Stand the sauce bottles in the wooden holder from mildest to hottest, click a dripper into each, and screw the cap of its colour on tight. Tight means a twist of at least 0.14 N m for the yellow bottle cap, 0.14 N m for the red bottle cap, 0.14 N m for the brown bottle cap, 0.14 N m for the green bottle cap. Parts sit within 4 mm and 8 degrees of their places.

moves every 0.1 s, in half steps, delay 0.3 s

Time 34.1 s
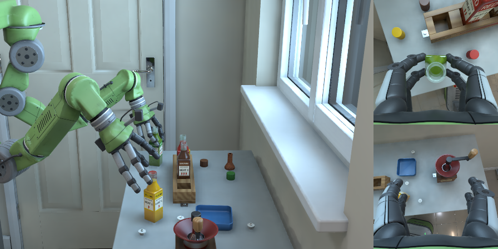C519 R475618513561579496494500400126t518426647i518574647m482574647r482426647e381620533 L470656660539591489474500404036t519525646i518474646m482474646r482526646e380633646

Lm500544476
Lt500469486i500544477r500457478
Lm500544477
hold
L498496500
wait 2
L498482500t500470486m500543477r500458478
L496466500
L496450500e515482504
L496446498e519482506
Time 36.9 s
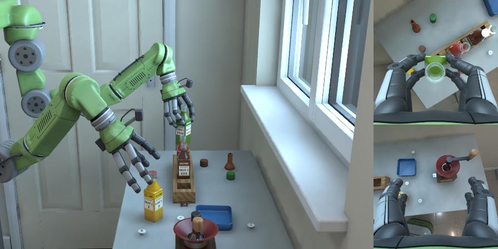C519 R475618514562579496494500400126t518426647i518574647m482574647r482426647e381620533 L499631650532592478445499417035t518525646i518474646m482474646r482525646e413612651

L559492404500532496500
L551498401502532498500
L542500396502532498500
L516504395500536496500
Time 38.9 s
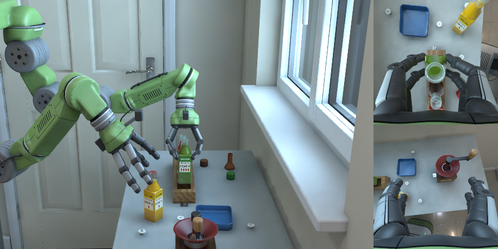C519 R475618513561579496494500400126t518426647i518574647m482574647r482426647e381620533 L498641594500592460400500499035t518525646i518474646m482474646r482525646e425607631

L496518498
L496522500
L496528502
L496530502
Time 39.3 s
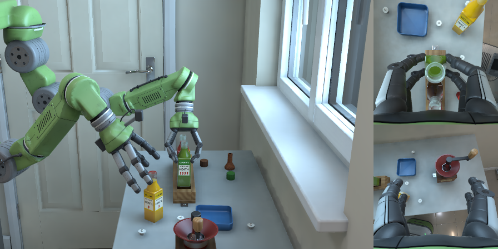C519 R475618513561579496494500400126t518426647i518574647m482574647r482426647e381620533 L498645593500592460400500499035t518525646i518474646m482474646r482525646e424609631

L496524500
L496514500
hold
hold
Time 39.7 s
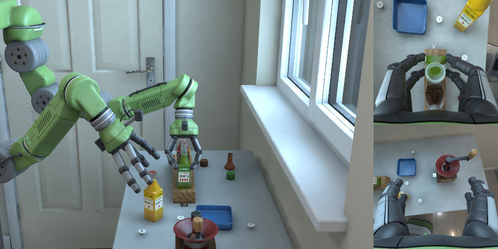C519 R475618513561579496494500400126t518426647i518574647m482574647r482426647e381620533 L498651593500592460400500499035t518525646i518474646m482474646r482525646e423613631

hold
L498498500t500484495i501525492m501525492r501476492
Lt500501500i500501500m500501500r500499500
Li500499500m500499500r500501500
Lt500501500i500499500m500499500r500501500
Lt500501500i500499500m500499500r500501500
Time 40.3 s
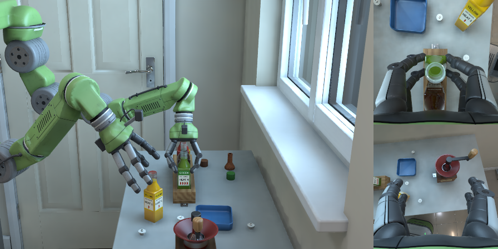C519 R475618513561579496494500400126t518426647i518574647m482574647r482426647e381620533 L497653593501591460400500499035t518525646i518474646m482474646r482526646e423614631

Lt500502500i500498500m500498500r500501500
Lt500502500i500497500m500497500r500502500
hold
Li500499500
Lt500501500r500501500
Lr500501500
Lt500501500
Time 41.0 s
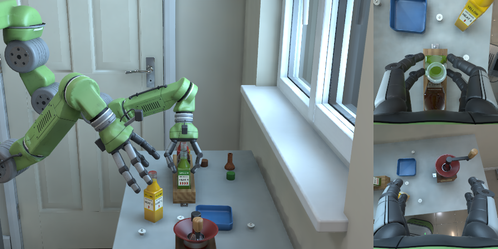C519 R475618513561579496494500400126t518426647i518574647m482574647r482426647e381620533 L497653593500592460400500499045t518530646i518469647m482469647r482530647e423614631

Lt500501500r500501500
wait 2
L497474504t500504500i500496500m500496500r500504500
L497446508
L497420512
L494408515500498500500
L481408510500492500500
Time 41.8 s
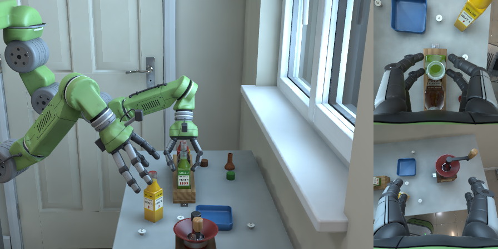C519 R475618513561579496494500400126t518426647i518574647m482574647r482426647e381620533 L497649594501592460400500499050t518533646i518468647m482468647r482533647e423613631

L464420500500486500500
L442456483500476498500
L428492466500464498500
L428514450500456498500
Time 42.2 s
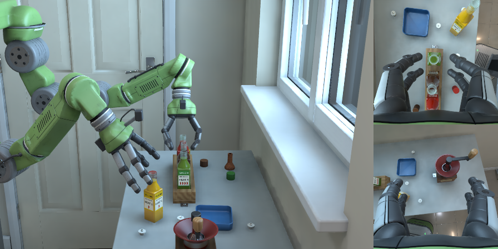C519 R475618513561579496494500400126t518426647i518574647m482574647r482426647e381620533 L495632596503591460400501495054t518535646i518465647m482465647r482535647e423604632

L438520439498452498500
L450524431494450497500
L455526429491448495500
L456524433489448493500
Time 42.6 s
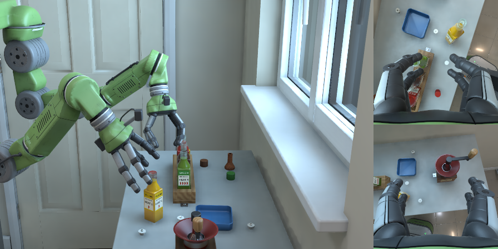C519 R474618513561579496494500400126t518426647i518574647m482574647r482426647e381620533 L482630588516591462405503468054t518535646i518465647m482465647r482535647e409608631

L452522439487452493500
L452518449487460493500
L455514461489468495500
L467510474491478495500
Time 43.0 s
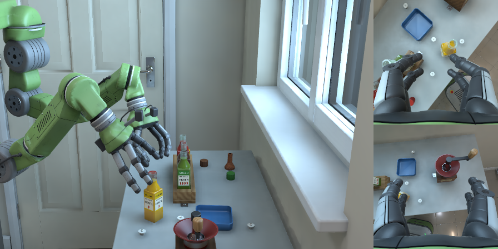C519 R475618513561579496494500400126t518426647i518574647m482574647r482426647e381620533 L474635574533588466424504435054t518535646i518465647m482465647r482535647e395617627

L478506483494486497500
L489504493496494498500
L496500498498498500500
hold
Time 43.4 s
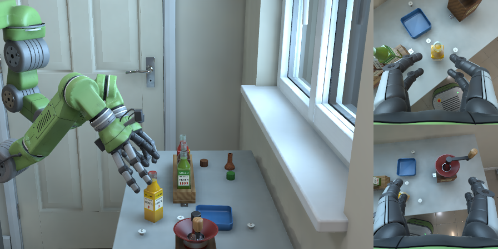C519 R474618513561579496494500400126t518426647i518574647m482574647r482426647e381620533 L466638566544584468440501420054t518535646i518465647m482465647r482535647e385623626

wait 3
L498500502
hold
L498500502
hold
hold
L509520495
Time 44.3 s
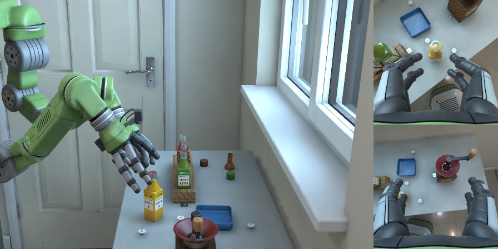C519 R474618513561579496494500400126t518426647i518574647m482574647r482426647e381620533 L465638565544584468441500419054t518535646i518465647m482465647r482535647e384623627

L521540487
L526548483
L526546483
L524546483
L522544485
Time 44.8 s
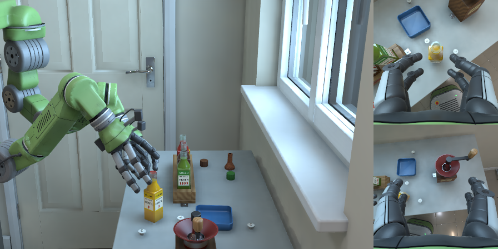C519 R474618513561579496494500400126t518426647i518574647m482574647r482426647e381620533 L468643564544584468441500419054t518535646i518465647m482465647r482535647e385625626

L517534488
L513524490
L505512495
hold
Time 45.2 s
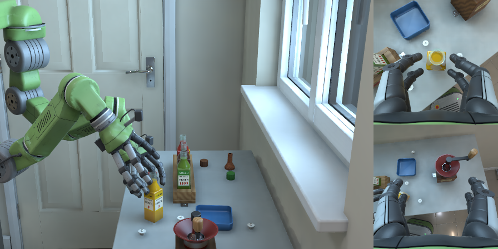C519 R475618513561579496494500400126t518426647i518574647m482574647r482426647e381620533 L473653560544584468441500419054t518535646i518465647m482465647r482535647e387627624

hold
Lt500498500i500503500m500503500r500497500
Lt500492500i500508500m500508500r500492500
Lt500497500i500502500m500502500r500498500
Lt500490498i500515497m500515497r500485497
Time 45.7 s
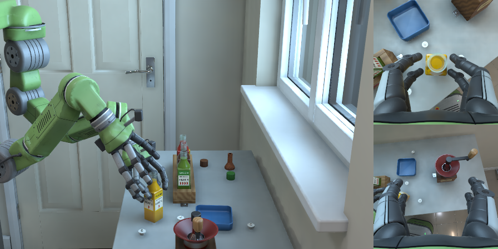C519 R474618513561579496494500400126t518426647i518574647m482574647r482426647e381620533 L475656559544584468441500419054t518535646i518465647m482465647r482535647e388628623

Lt500498500i500502500m500502500r500498500
Lt500496500i500504500m500504500
Lt500488497i500517495m500517495r500482495
Lt500474490i500536484m500537483r500462483
